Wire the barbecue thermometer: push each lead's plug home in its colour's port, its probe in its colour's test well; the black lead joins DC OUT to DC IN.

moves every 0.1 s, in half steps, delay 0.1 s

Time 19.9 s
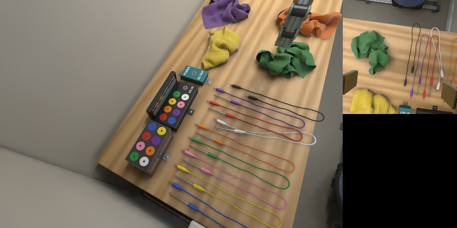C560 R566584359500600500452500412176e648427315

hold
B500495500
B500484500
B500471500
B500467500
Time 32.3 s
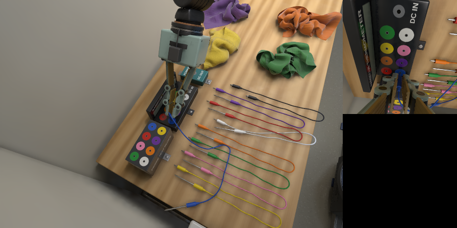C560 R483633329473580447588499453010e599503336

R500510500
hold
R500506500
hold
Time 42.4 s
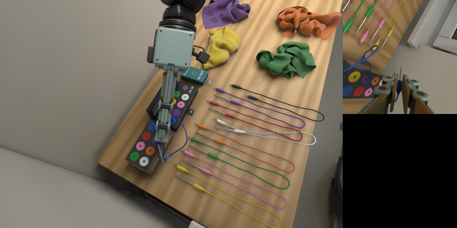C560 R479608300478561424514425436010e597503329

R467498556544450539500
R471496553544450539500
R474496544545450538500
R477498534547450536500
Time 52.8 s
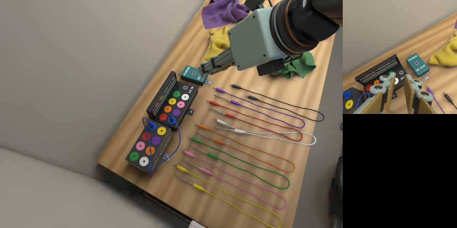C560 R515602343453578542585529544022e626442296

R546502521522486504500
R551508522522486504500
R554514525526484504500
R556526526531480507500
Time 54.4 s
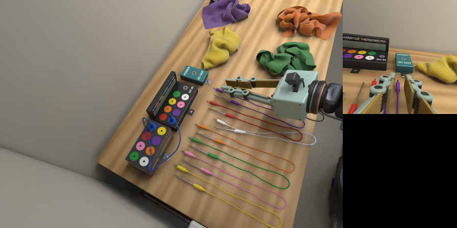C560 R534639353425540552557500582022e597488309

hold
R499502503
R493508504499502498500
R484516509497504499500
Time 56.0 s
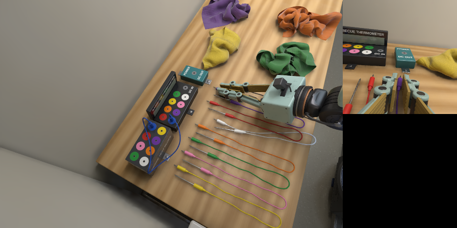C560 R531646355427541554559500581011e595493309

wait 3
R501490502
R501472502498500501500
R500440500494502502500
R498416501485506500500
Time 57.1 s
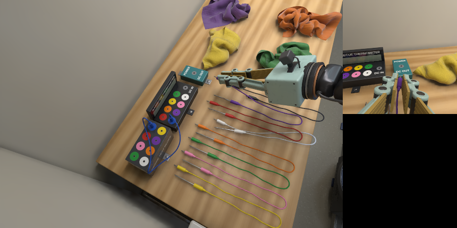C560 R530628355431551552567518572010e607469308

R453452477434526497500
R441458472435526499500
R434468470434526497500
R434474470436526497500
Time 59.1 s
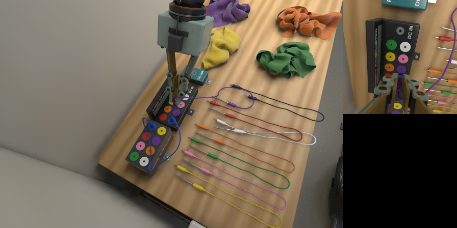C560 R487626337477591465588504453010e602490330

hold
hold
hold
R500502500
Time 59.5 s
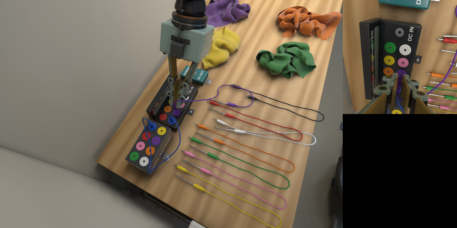C560 R487630337476591465588505453010e602492331

hold
hold
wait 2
R500506500
R502512499
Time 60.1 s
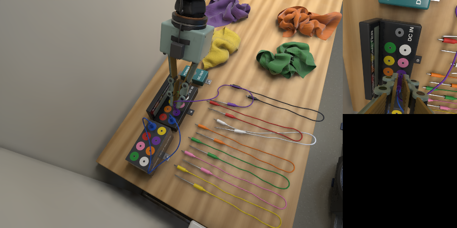C560 R487630337476591465588505453010e602492331

R499518498
R500518500
R500516500
R500510500
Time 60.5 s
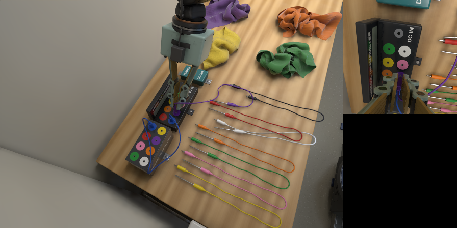C560 R487633337477591465588505453010e601494331

R500508500500500500500
hold
hold
R500510500
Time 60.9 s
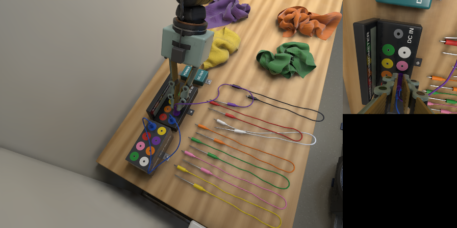C560 R487634337476590465588505453010e601495331

R500518500
R500524500
R500528500
R500528500
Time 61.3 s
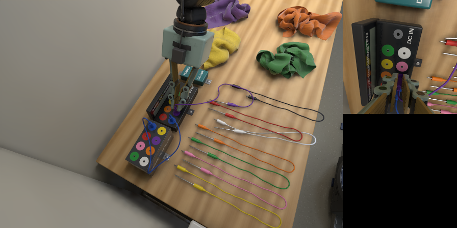C560 R487635337476590464588505453010e600496332

R500524500
R500526500
hold
hold
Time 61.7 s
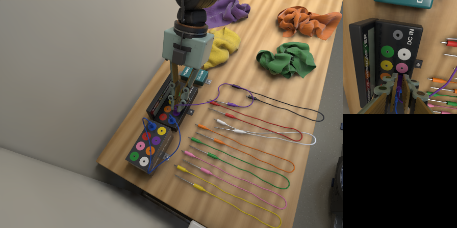C560 R487636337476590464588505453011e600497332

hold
R500512500
R500504500504500499510
R500502500504500499506
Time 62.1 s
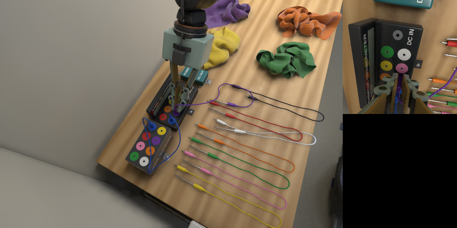C560 R487637337476590464588505453010e600497332

hold
hold
hold
hold
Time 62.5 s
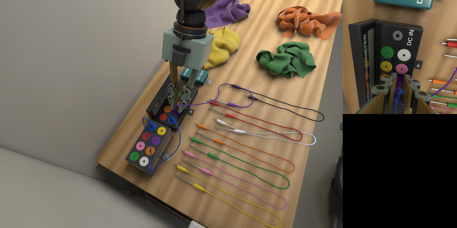C560 R487637337476591465588505453017e600496332

hold
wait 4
R500498500
hold
hold
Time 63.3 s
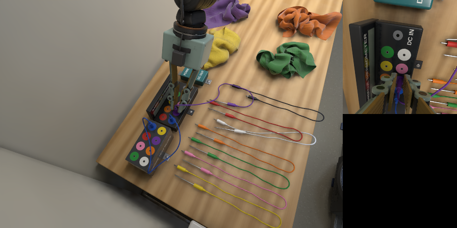C560 R487637337476591465588505453017e600496331

hold
R503490503
R507472510
R512440519501500502500
R517420526506498505500
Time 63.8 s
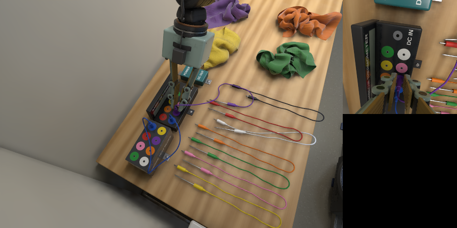C560 R488634337476591465588505453017e601494332

R515428521522492516500
R513450507537486526509
R522470495551480530500
R534480496556478526500
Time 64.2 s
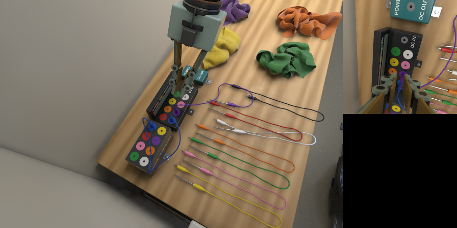C560 R491620342467591476589522460017e609475328

R557488495557476522500
R577494493558474518500
R592496492560472513500
R598498490562472510500
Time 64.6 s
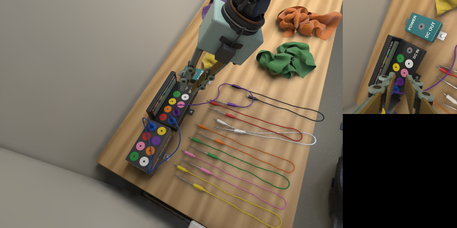C560 R502617341451587505587549490026e619455315

R604504491561470508500
R613514500562472504500
R597504497563472501500
R596506493566472498500
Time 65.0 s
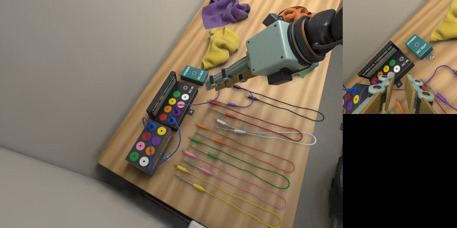C560 R522615339440575528579552531026e624446304

R588516493568472496500
R575530491568470496500
R550544491562474497500
R527552492556476499500
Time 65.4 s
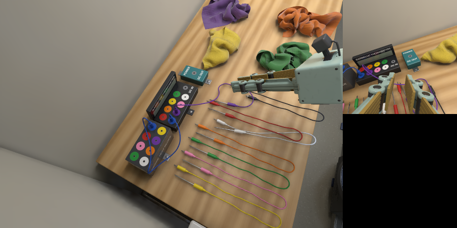C560 R540618337431558544568528568026e617452297

R506564494550480499500
R491584499534488500500
R484590501517496501500
R486568502
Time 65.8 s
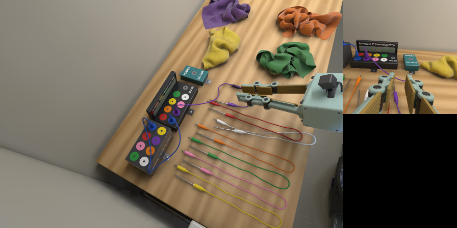C560 R543630336425543550556503583026e601476295

R492536500503500501500
R496514499
hold
R502502499
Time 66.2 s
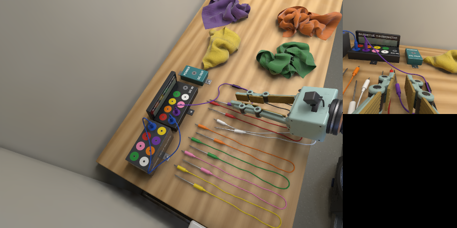C560 R540640337424540551556500583026e595488295

hold
hold
R493506504500502500500
R486512509500504500500
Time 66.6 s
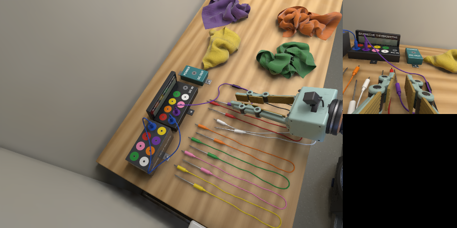C560 R541640337424541551556500583026e595488295

R485520511500504500500
R488520510
R494520506
R498516501
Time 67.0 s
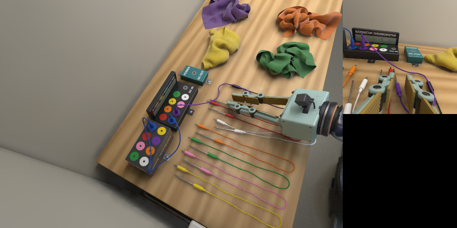C560 R538644339425540553558500582026e593492295

R500510500
hold
hold
R500504500499500498475
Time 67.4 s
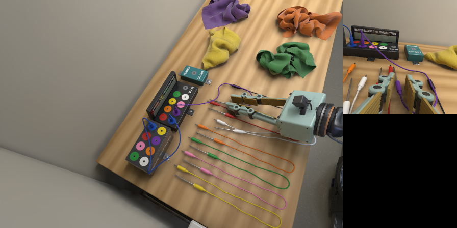C560 R538646339425540553558500582026e592494295

hold
hold
hold
hold
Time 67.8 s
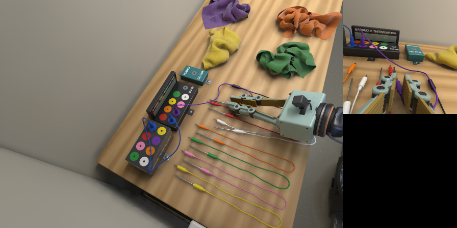C560 R537646339425540553558501582011e592494295

hold
hold
hold
R501490502
R501472502
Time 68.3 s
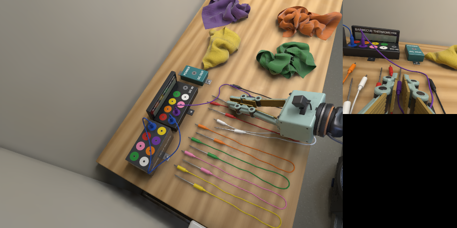C560 R537646339425540553558501582010e592494295

R500434500500502500500
R500402500496504501500
R501398502482508502500
R499410503468514504500
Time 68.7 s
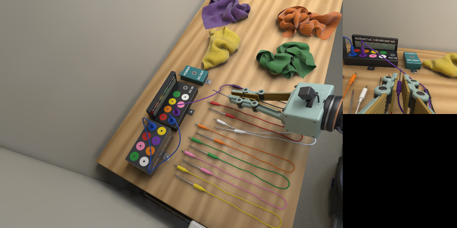C560 R537634339426541553559501581010e598481294

R497422503458518505500
R497428503449522503500
R493430504444524503500
R480438496439524500500
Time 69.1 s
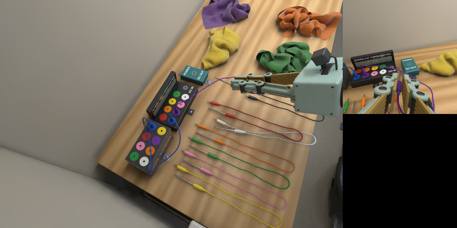C560 R537616340430552549568526569010e614455295

R461440483433524500500
R438450469432524498500
R415460457434522497500
R403474451440520496500
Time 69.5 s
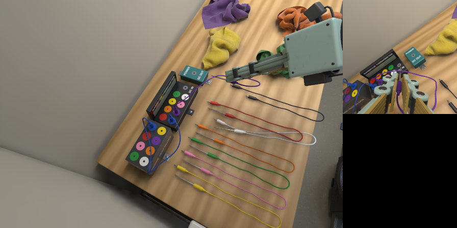C560 R529604336438571534578551536010e631437299

R405482452446518496500
R411488457452516494500
R414492460455516491500
R408486453461512489500
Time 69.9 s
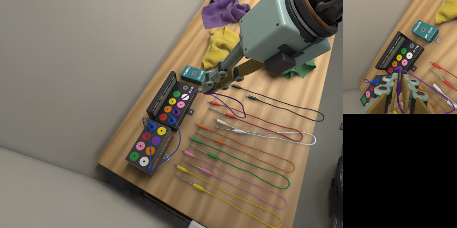C560 R512602327446583512584554501010e630439302

R421496456465512488500
R417502455463514490500
R411504450462514487500
R407506451461516481500
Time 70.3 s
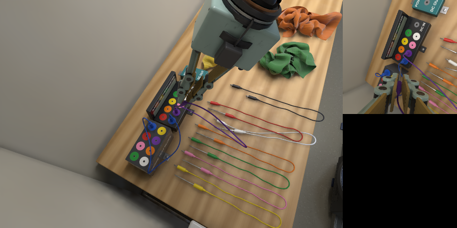C560 R495600318456590495588542479010e621449304

R415508457462516480500
R426508464465514482500
R439514473467514481500
R457528482471514480500
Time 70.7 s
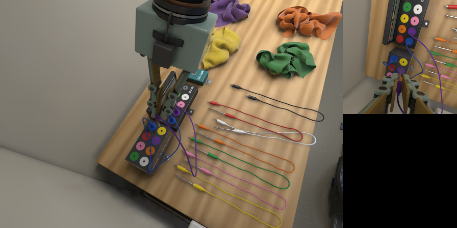C560 R478600309471593477590519461010e607469307

R474540489478510482500
R490540495487506492500
R495534497494502500500
R499518498
